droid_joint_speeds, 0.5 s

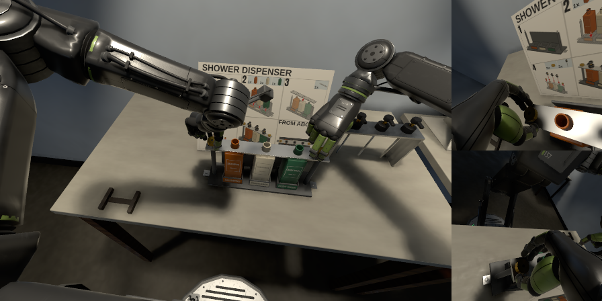R joints 94 40 -94 75 129 -98 -103, 458 -203 174, -1 -1 -100, -77 64 0, 32, tips 15 23 124, 24 71 126, 6 71 125, -10 40 66, -21 39 60. L joints 113 20 -114 113 75 -91 130, 458 92 172, 1 0 -100, -78 -62 0, 32, tips 15 -23 124, 24 -70 125, 7 -70 125, -10 -40 66, -22 -39 60. Torso joints 425. Base. Head 7 50. Camera 101 9 569, 64 8 -77, 12 -99 0

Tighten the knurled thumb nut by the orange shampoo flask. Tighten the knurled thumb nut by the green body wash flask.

[0.00, -0.01, 0.00, -0.01, 0.00, 0.00, 0.00, 0.66, 0.000, 0.000, 0.000, 0.000, 0.000, 0.000, 0.000, 0.000, 0.000, 0.000, 0.000, 0.000, 0.000, 0.000, 0.000, 0.00, 0.00, 0.00, -0.01, 0.00, 0.00, 0.00, 0.66, 0.000, 0.000, 0.000, 0.000, 0.000, 0.000, 0.000, 0.000, 0.000, 0.000, 0.000, 0.000, 0.000, 0.000, 0.000, 0.000, 0.000, 0.000, 0.000, 0.00, 0.00]
